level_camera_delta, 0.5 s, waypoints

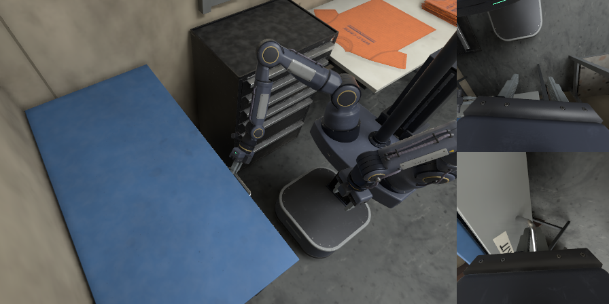R 48 1081 606, -40 76 -52, 63 64 44, 12. L 417 865 386, 1 100 0, 33 0 -94, 61. Base. Camera 1836, 2 83 55, 100 -2 0

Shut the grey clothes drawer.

R496500496500500500513 L499500499 B500500500
